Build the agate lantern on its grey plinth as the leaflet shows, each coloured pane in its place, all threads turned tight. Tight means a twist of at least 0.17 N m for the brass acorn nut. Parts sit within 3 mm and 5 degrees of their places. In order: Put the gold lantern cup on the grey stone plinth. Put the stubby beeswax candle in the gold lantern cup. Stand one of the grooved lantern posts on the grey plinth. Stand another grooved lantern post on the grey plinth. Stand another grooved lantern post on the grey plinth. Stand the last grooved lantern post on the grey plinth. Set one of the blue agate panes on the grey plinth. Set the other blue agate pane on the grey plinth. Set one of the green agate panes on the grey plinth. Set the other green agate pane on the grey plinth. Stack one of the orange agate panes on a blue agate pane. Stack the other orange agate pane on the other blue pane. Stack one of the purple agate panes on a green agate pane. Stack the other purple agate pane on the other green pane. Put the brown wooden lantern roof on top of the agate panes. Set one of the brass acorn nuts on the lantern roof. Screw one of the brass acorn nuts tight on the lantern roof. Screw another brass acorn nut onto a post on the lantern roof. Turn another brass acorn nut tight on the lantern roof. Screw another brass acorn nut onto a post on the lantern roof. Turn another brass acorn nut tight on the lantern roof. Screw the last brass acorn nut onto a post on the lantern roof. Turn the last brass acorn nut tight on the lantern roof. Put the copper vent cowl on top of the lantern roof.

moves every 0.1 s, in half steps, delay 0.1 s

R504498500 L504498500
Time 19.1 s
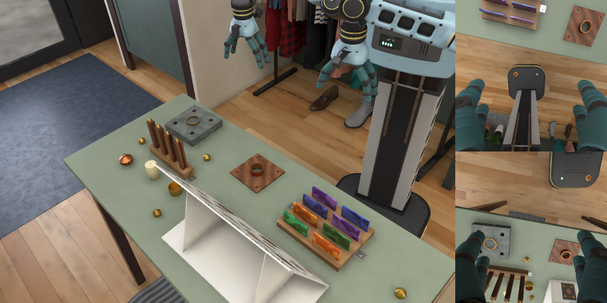C543 R500656528500600500580500440112t519434631i519566631m481566631r481434631e526610599 L562646462500600500420500560112t519566631i519434631m481434631r481566631e632609434

B503500499
B509501496
B518502492
B528502489
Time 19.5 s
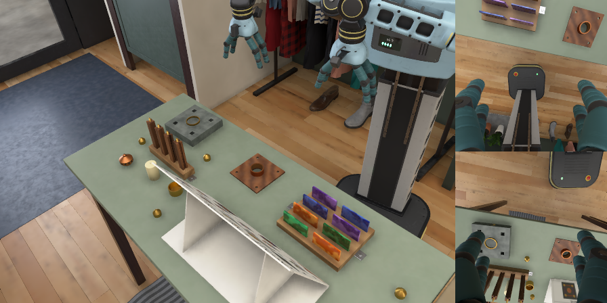C543 R499655528500600500580500440112t519434631i519566631m481566631r481434631e525610598 L561646461500600500420500560112t519566631i519434631m481434631r481566631e630609433

B536503486
B543503483
R500500498 L500502498 B548503480
B552504479
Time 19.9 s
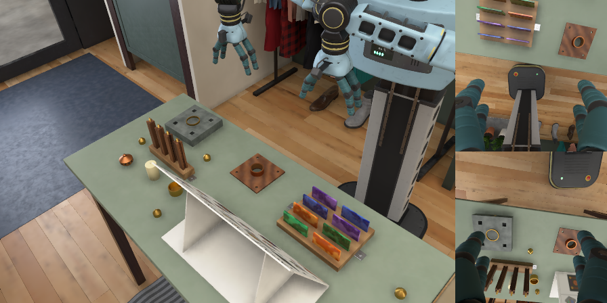C543 R488656518500600500576500435112t519434631i519566631m481566631r481434631e517610587 L546646447500600500424500565112t519566631i519434631m481434631r481566631e613609416

B553504478
B554504478
B552504479
B549504480
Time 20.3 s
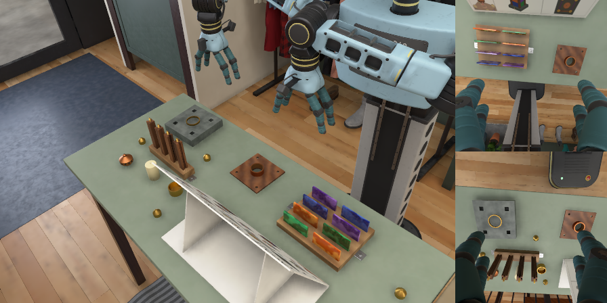C543 R475656509500600500572500431112t519434631i519566631m481566631r481434631e511610578 L529646435500600500428500569112t519566631i519434631m481434631r481566631e597609402

B545503482
B539503485
B531502488
B522502491
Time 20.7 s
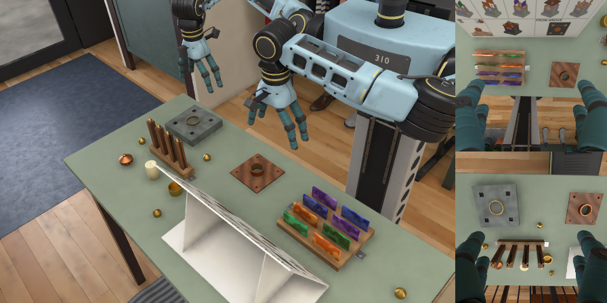C543 R464656501501600500569500427112t519434631i519566631m481566631r481434631e503610569 L514646425500600500431500573112t519566631i519434631m481434631r481566631e579609388

B513501494
hold
hold
hold
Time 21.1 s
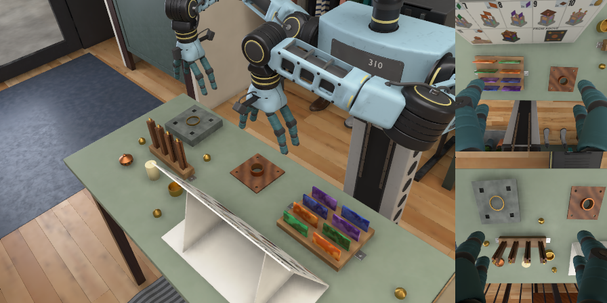C543 R461656500500600500568500426112t519434631i519566631m481566631r481434631e500610566 L510646423500600500432500574112t519566631i519434631m481434631r481566631e573609383

hold
hold
hold
hold
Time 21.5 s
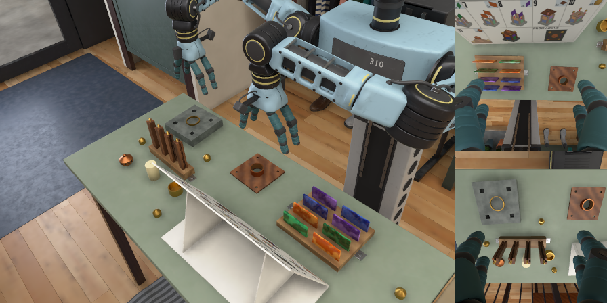C543 R461656500500600500568500426112t519434631i519566631m481566631r481434631e500610565 L510646423500600500432500574112t519566631i519434631m481434631r481566631e573609383

hold
hold
hold
hold
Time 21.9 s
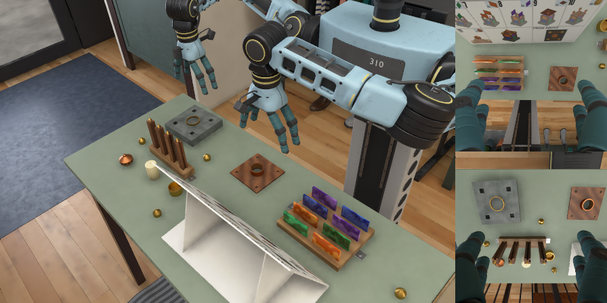C543 R461656500500600500568500426112t519434631i519566631m481566631r481434631e500610566 L510646423500600500432500574112t519566631i519434631m481434631r481566631e573609383

R499502490t500508500i500492500m500492500r500508500
R492506477t500512500i500488500m500488500r500512500
R480514456t500511500i500489500m500489500r500511500e459508466
R468524435t500511499i500489499m500489499r500511499e455474444
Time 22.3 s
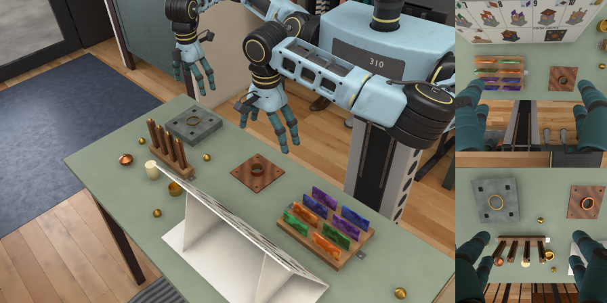C543 R460656498500600500568500426098t519443631i519558632m481558632r481442632e498611565 L510646423500600500432500574112t519566631i519434631m481434631r481566631e573609383

R458536412t500511500i500489500m500489500r500511500
R451548391t500511500i500489500m500489500r500511500
R449558379498498502500t500512500i500488500m500488500r500512500
R449568377t500511500i500489500m500489500r500511500
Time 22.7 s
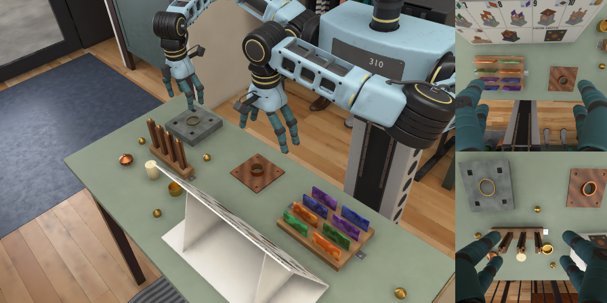C543 R452663483501600502567501426070t519458631i519544631m481544631r481456631e489600548 L510646423500600500432500574112t519566631i519434631m481434631r481566631e573609383

R449576379t500505500i500490500m500490500r500510500e447488369
R452586387t500504500i500495500m500495500r500505500e449512373
R455596396496496504500i500499500m500499500r500501500e455530377
R458606404t500507499i500492499m500492499r500508499e460544384
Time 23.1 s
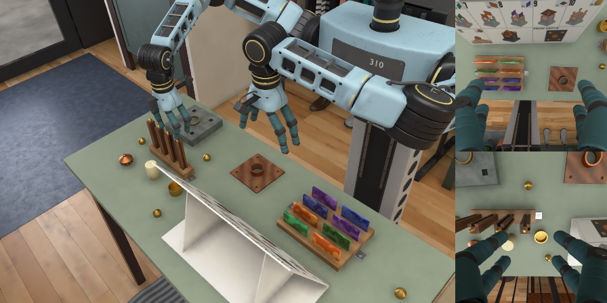C543 R444675466501600502568500426055t519464631i519536631m481536631r481464631e483598531 L510646423500600500432500574112t519566631i519434631m481434631r481566631e573609383

R465616417t500501500i500499500m500499500r500501500
R472622429i500499500m500499500r500501500
R481620448
R487608465
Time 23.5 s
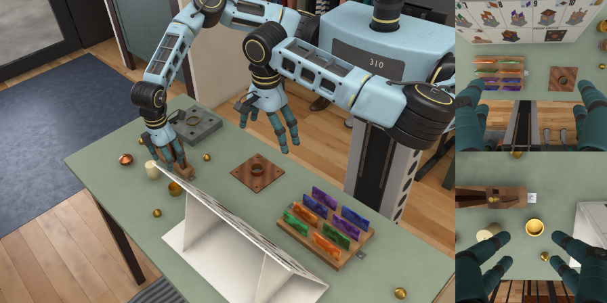C543 R438696452501600502569500427051t519466631i519534631m481534631r481466631e476609510 L510646423500600500432500574112t519566631i519434631m481434631r481566631e573609383

R494584481e495536447
R499560492e502516456
Re505502470
R502514500498500502500
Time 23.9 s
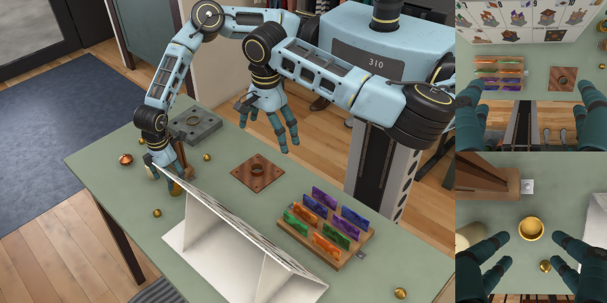C543 R437707450501600501569500427051t519466631i519534631m481534631r481466631e476613504 L510646423500600500432500574112t519566631i519434631m481434631r481566631e573609383

hold
R502500500
hold
hold
hold
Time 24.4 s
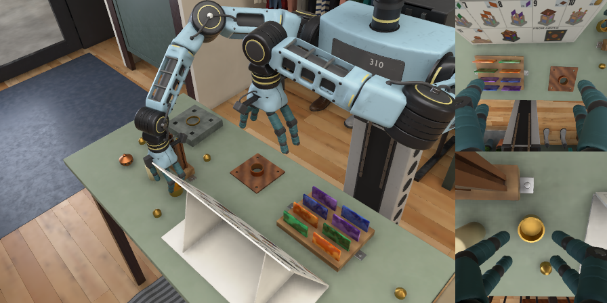C543 R436708450500600500569500427051t519466631i519534631m481534631r481466631e476613502 L510646423500600500432500574112t519566631i519434631m481434631r481566631e573609383

hold
hold
R504496498
hold
hold
R504498500
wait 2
R504502500 L504504500
R504516500e500522496 L504516500e498520500
R504534500e500540496 L504534500e498538500
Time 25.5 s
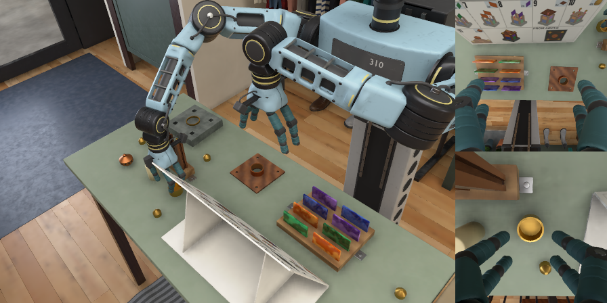C543 R437708450500600500569500427051t519466631i519534631m481534631r481466631e476612502 L510646423500600500432500574112t519566631i519434631m481434631r481566631e573609383

R504550500e500556496 L504550500e498552500
R502554500e500560496 L502556498e500556502
R502548500e500556496 L502550500e500552502
R502532500e500540498 L504532500e500538502
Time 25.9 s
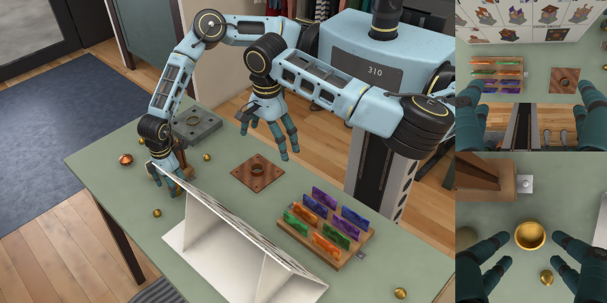C543 R437716450500600500569500427051t519466631i519534631m481534631r481466631e476621502 L510654423500600500432500574112t519566631i519434631m481434631r481566631e573618383

R504514500
L504504500
hold
hold
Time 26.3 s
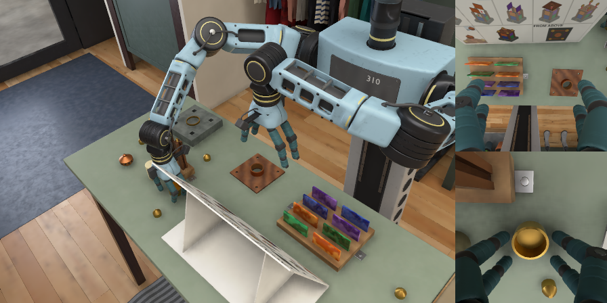C543 R437719450500600500569500427051t519466631i519534631m481534631r481466631e476624502 L510657423500600500432500574112t519566631i519434631m481434631r481566631e573620383

R504500502t500502500i500497500m500497500r500503500
Rt500512500i500488500m500488500r500512500
R506498503t500512500i500488500m500488500r500512500 L504500500
Rt500512500i500488500m500488500r500512500
Rt500499500i500500499m500487500r500513500
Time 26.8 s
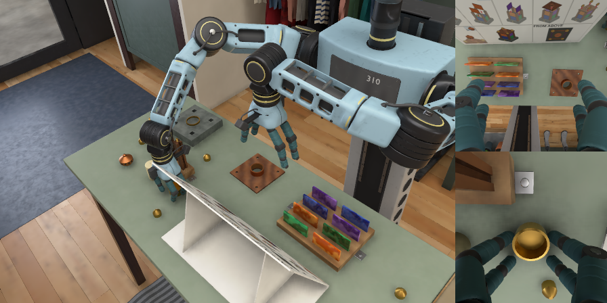C543 R437719450500600500569500427038t519473632i519528632m481526631r481474631e476623502 L510657423500600500432500574112t519566631i519434631m481434631r481566631e573620384

Rt500504499i500494498m500497499r500503499
Rt500508497i500487496m500493497r500507497
Rt500513496i500481495m500490495r500510495
Rt500513496i500480494m500489495r500511495
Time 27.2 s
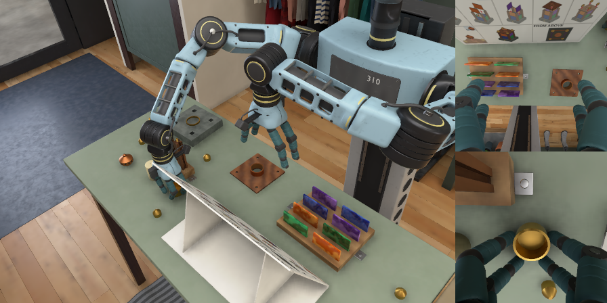C543 R437719450500600500569500427037t519474632i519528631m481517631r481483631e476623503 L510657423500600500432500574112t519566631i519434631m481434631r481566631e573621383

Rt500513496i500479494m500491496r500509496
hold
Rt500512497m500498500r500502500
R502494500e498500496 L504494500e498496500
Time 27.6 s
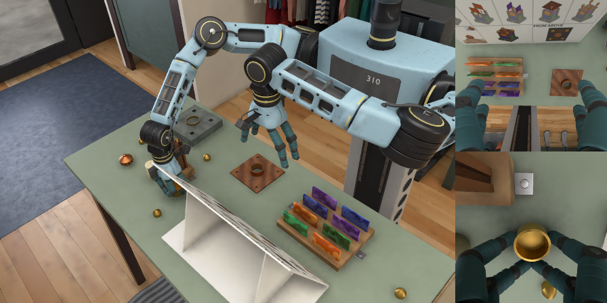C543 R437719450500600500569500427036t519476631i519527631m481507626r481493626e476623503 L510657423500600500432500574112t519566631i519434631m481434631r481566631e573621383

R502480500e498486496 L504482500e498482500
R502462500e498468496 L504464500e498464500
R504446502e500452496 L504448500e500450500
R504440502e500448496 L504442500e500446502
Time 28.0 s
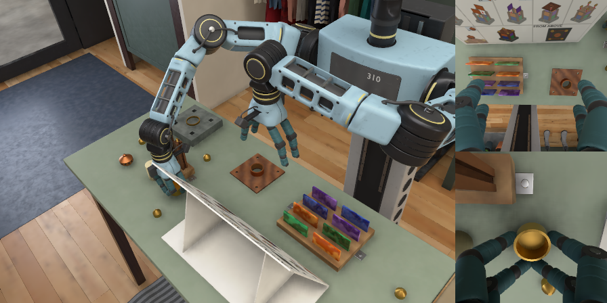C543 R437717450500600500569500427036t519475631i519527631m481507627r481493627e476621503 L510655423500600500432500574112t519566631i519434631m481434631r481566631e573618383

R504446500e500454496 L504448498e498450500
R504464500e498470496 L504466498e498466500
hold
R502492500 L502494500
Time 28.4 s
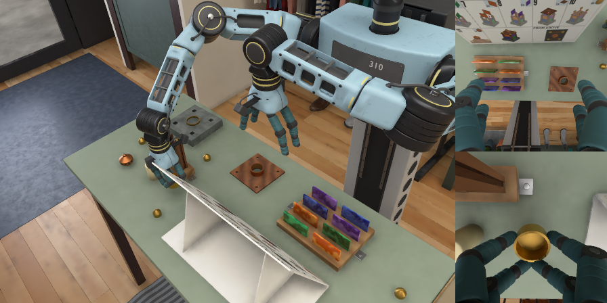C543 R437709450500600500569500427035t519476631i519527631m481507627r481493627e476613503 L510647423500600500432500574112t519566631i519434631m481434631r481566631e573610383

hold
hold
hold
hold
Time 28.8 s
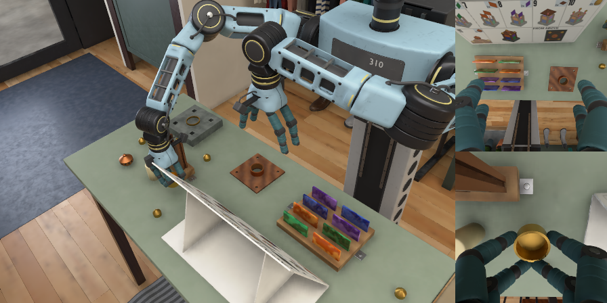C543 R437708450500600500569500427035t519476631i519527631m481507627r481493627e476612503 L510646423500600500432500574112t519566631i519434631m481434631r481566631e573609383

R504482500e499500506
R504460500e499496516
R504422500e504476524
R504388504e509458531
R504362518e516444544
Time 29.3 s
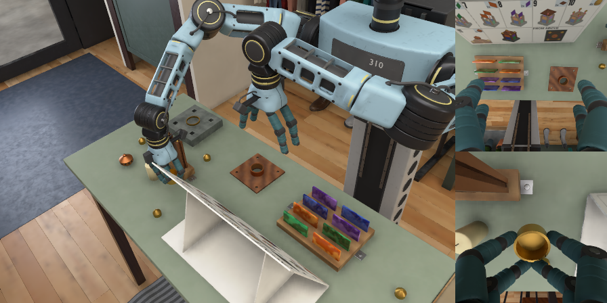C543 R437703450500600500569500427035t519476631i519527631m481507627r481493627e476610505 L510646423500600500432500574112t519566631i519434631m481434631r481566631e573609383

R509352539e521440558
R513370575m500498498r500501499e524446589
R516398612e528462615 L504498500
R519440644e530488639
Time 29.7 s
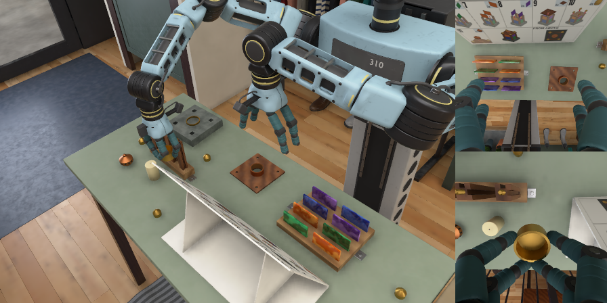C543 R437681455499600499569500427035t519476631i519527631m481507627r481493627e479601516 L510646423500600500432500574112t519566631i519434631m481434631r481566631e573609383

R523478665502500498500
R525512671
R527536669
R528554659e549574631
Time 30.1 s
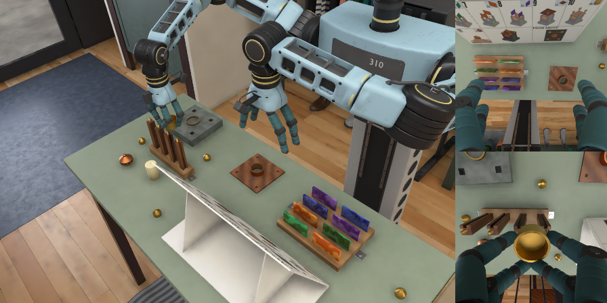C543 R440675480499600499568500427035t519476631i519527631m481507626r481493626e485601541 L510646424500600500432500574112t519566631i519434631m481434631r481566631e573609383

R529568649e555544599
R530582641e558498565
R530594641
R526602633
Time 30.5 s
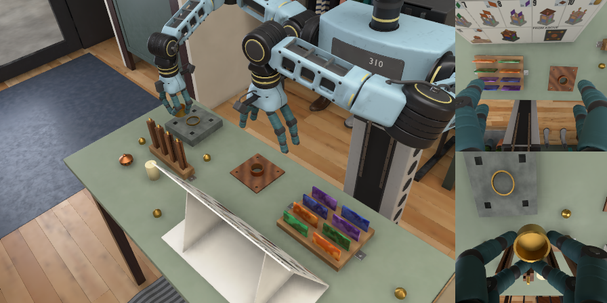C543 R443685505499600499569499427035t519476631i519527631m481507626r481493626e494609559 L510646424500600500432500574112t519566631i519434631m481434631r481566631e573609383

R522604616
R515590584
R510570551
R508542525
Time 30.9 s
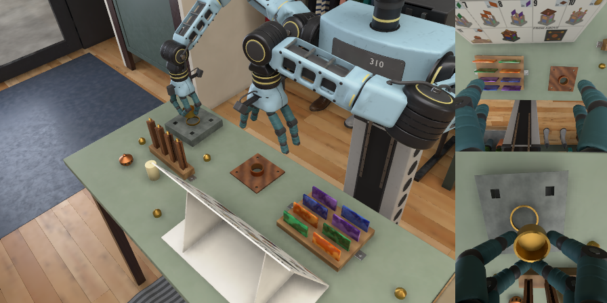C543 R446701524500600499569499427035t519476631i519527631m481507626r481493626e499606563 L510646423500600500432500574112t519566631i519434631m481434631r481566631e573609383

R505520510
hold
hold
hold
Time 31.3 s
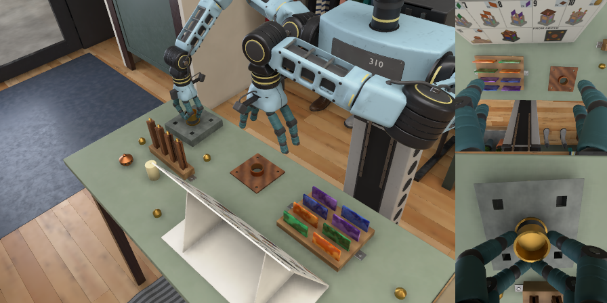C543 R446707527500600500569500427035t519476631i519527631m481507626r481493626e498608563 L510646423500600500432500574112t519566631i519434631m481434631r481566631e573609383

hold
Rm500499500e505520512
Re510536523
Re511552529
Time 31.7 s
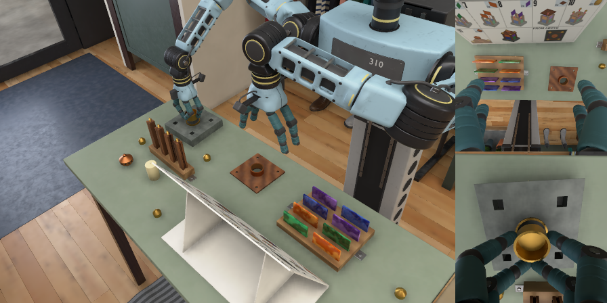C543 R446707527500600500569500427035t519476631i519527631m481507626r481493626e498608563 L510646423500600500432500574112t519566631i519434631m481434631r481566631e573609383

Re513552529
Re512552525
Re510550521
Re509548517
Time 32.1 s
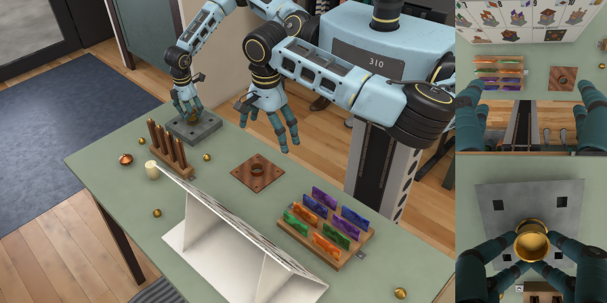C543 R446707527500600500569500427035t519476631i519527631m481507626r481493626e501616568 L510646423500600500432500574112t519566631i519434631m481434631r481566631e573609383

Re509546515
Re509542513
Re507542511
Re505542509
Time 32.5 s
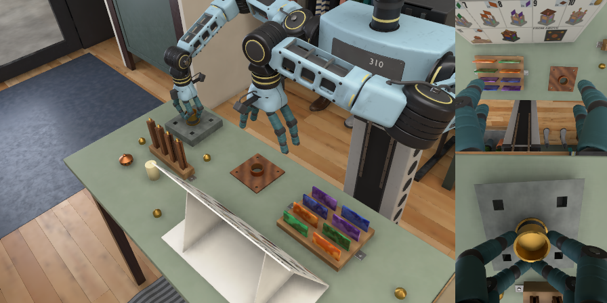C543 R446707527500600500569500427035t519476631i519527631m481507626r481493626e502623571 L510646423500600500432500574112t519566631i519434631m481434631r481566631e573609383

Re507540509
Re507542507 Le498502502
Re508542505 Le498502502
Re508542503
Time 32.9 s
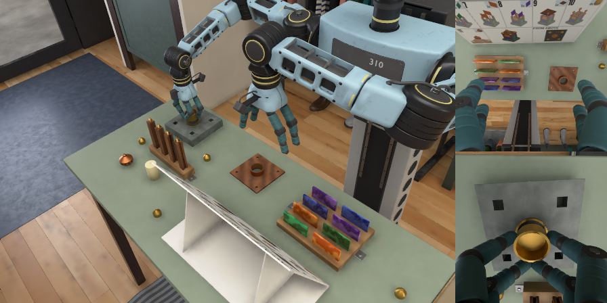C543 R446707527500600500569500427035t519476631i519527631m481507626r481493626e504629572 L510646423500600500432500574112t519566631i519434631m481434631r481566631e573609383

Re506544501
hold
hold
hold
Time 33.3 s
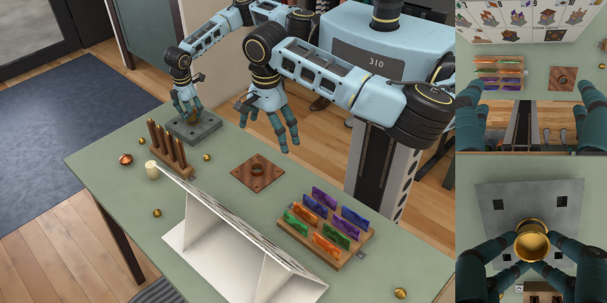C543 R446707527500600500569500427035t519476631i519527631m481507626r481493626e505636573 L510646423500600500432500574112t519566631i519434631m481434631r481566631e573609383

hold
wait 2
R504500500
R504504500
R504510500
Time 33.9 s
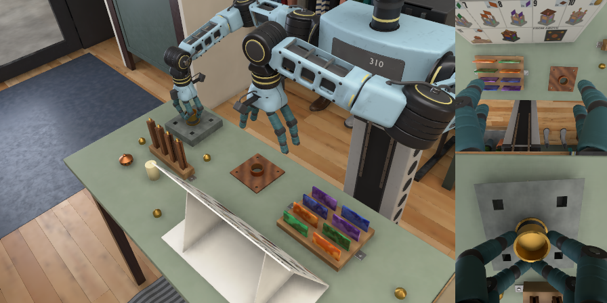C543 R446707527500600500569500427035t519476631i519527631m481507626r481493626e506636573 L510646423500600500432500574112t519566631i519434631m481434631r481566631e573609383

R504512500
R502512500
R502510500
R502510500
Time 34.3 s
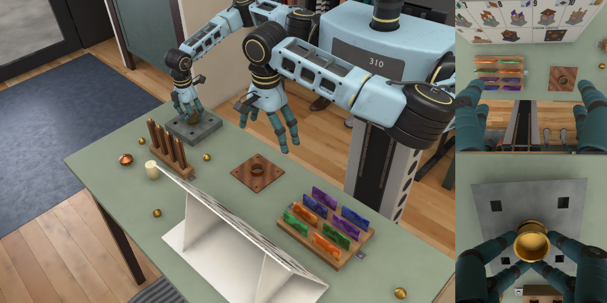C543 R446709527500600500569500427035t519476631i519527631m481507626r481493626e505636573 L510646423500600500432500574112t519566631i519434631m481434631r481566631e573609383

R504510500
R504510500
hold
hold
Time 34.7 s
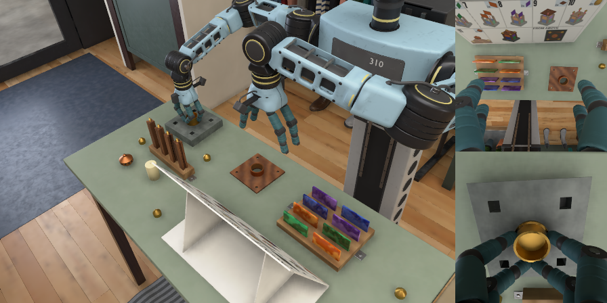C543 R446711527500600500569500427035t519476631i519527631m481507626r481493626e505636573 L510646423500600500432500574112t519566631i519434631m481434631r481566631e573609383

R502500498
hold
hold
hold
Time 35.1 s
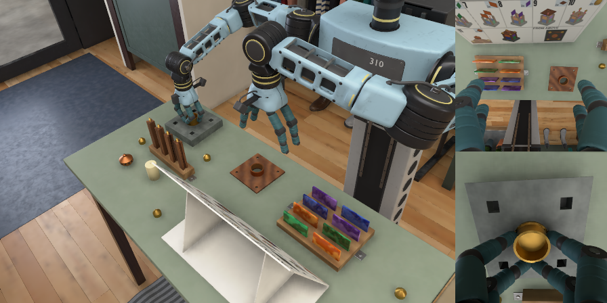C543 R446712527500600500569500427035t519476631i519527631m481507626r481493626e505636572 L510646423500600500432500574112t519566631i519434631m481434631r481566631e573609383

R502498500t500506499i500489498m500499500
R502496500t500501500i500501500m500499500r500499500e502510500
Rt500498500i500502500m500502500r500498500e498508498
Rt500496500i500504500m500504501r500496501
Rt500489500i500510500m500520503r500482503
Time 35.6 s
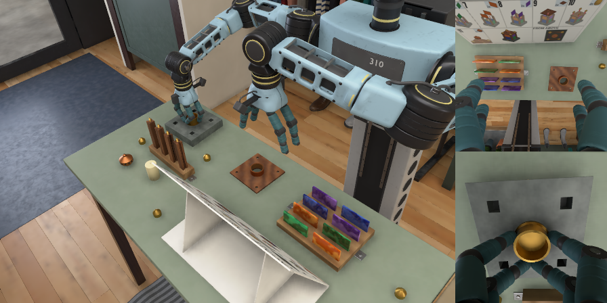C543 R446711527500600500569500427038t519474631i519529632m481507626r481492627e505637572 L510646423500600500432500574112t519566631i519434631m481434631r481566631e573609383

Rt500489500m500527504r500479504
Rt500495500i500505500m500522503r500480503
Ri500499500r500487502
R504494500t500505500i500495500m500501501r500496501
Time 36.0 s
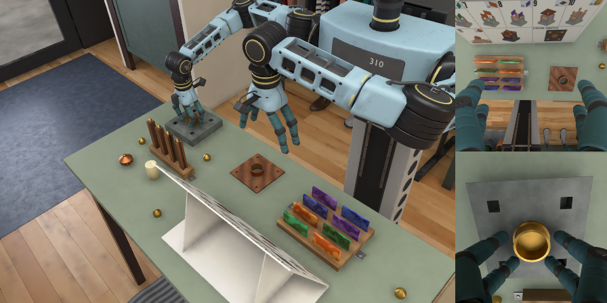C543 R446711527500600500569500427057t519464631i519537632m481529630r481474630e505637572 L510646423500600500432500574112t519566631i519434631m481434631r481566631e573609383

R504482500t500505500
R502464498t500501500i500499499m500500501
R499430490500496500500t500504499i500494498m500494499r500507499
R494398477500490500500t500501500i500499500m500499500r500501500
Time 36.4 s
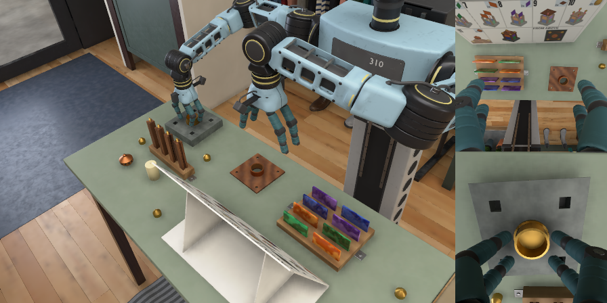C543 R446709527500600500569500427048t519468631i519533632m481531631r481469631e506637573 L510646423500600500432500574112t519566631i519434631m481434631r481566631e573609383

R482378452500480500500t500505499i500493499m500493499r500506499
R469374425500468500500t500500501i500500501m500501500r500497500
R455384398500456498500
R447400377500448498500t500498500
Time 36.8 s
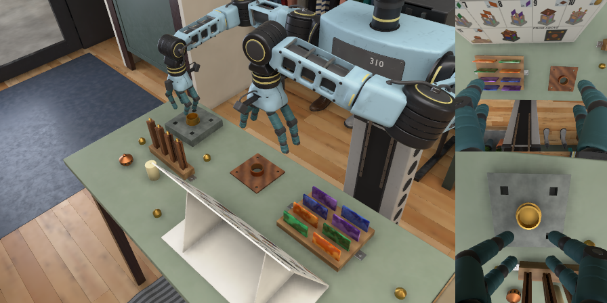C543 R443692521500600500575500434041t519472631i519528631m481527631r481473631e502635571 L510646423500600500432500574112t519566631i519434631m481434631r481566631e573609383

R440420362500442500500i500501500
R439442352500438500500
R437468348500436502500e414450366
R437494346500436502500e425458355
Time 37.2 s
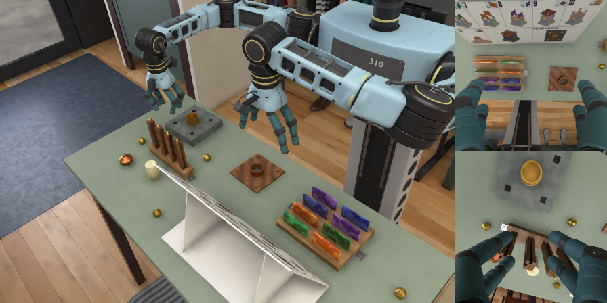C543 R432678497501600500593499464044t519470631i519530631m481529631r481470631e483627550 L510646423500600500432500574112t519566631i519434631m481434631r481566631e573609383

R437530354500440504500
R443564370498446504500
R459598400498458504500
R472612431498470504500
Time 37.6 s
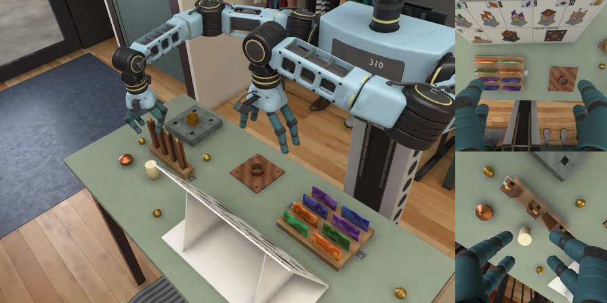C543 R423681477502600501600498492044t519470631i519530631m481529631r481470631e475624532 L510646423500600500432500574112t519566631i519434631m481434631r481566631e573609383

R485602463
R495578484498492504500
R500546496
hold
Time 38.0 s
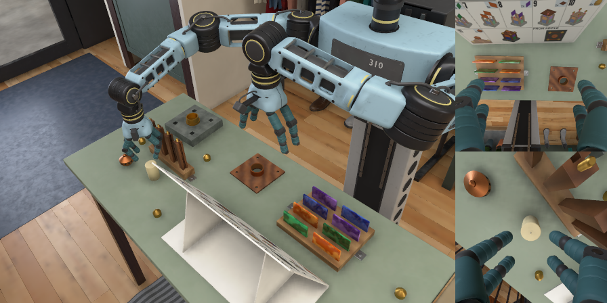C543 R419697468501600500600499505044t519470631i519530631m481529631r481470631e473629521 L510646423500600500432500574112t519566631i519434631m481434631r481566631e573609383

R504508500
hold
hold
hold
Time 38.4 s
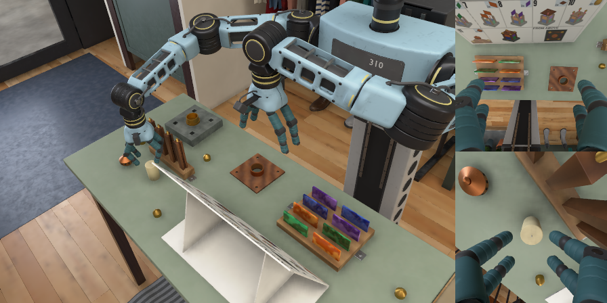C543 R419700468500600500600500506044t519470631i519530631m481529631r481470631e473630521 L510646423500600500432500574112t519566631i519434631m481434631r481566631e573609383

hold
hold
hold
R504496502
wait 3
R504514500
R504530498
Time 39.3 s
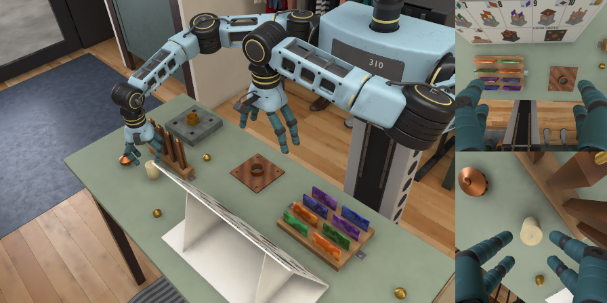C543 R419700468500600500600500506044t519470631i519530631m481529631r481470631e473630522 L510646423500600500432500574112t519566631i519434631m481434631r481566631e573609383

R504548498
R504556498
R504552498
R504540500
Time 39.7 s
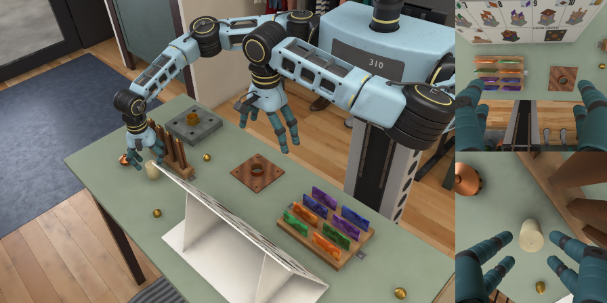C543 R419707468500600500600500506044t519470631i519530631m481529631r481470631e473633520 L510646423500600500432500574112t519566631i519434631m481434631r481566631e573609383

R504526500
R504516500t500505500i500494500m500495500r500505500
R504508500t500512500i500488500m500489500r500511500
R504504500i500488500m500489500r500511500
